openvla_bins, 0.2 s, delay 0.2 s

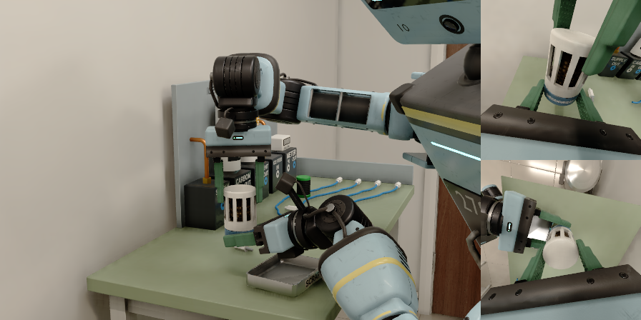R -1 62 1007, 2 98 20, -100 2 2, 56. L 3 135 1021, -77 17 62, 60 -17 78, 57. Base. Camera 412, -1 -98 -20

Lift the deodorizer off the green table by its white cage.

129 128 128 127 49 112 108 128 128 128 128 128 128 108 128 128 128
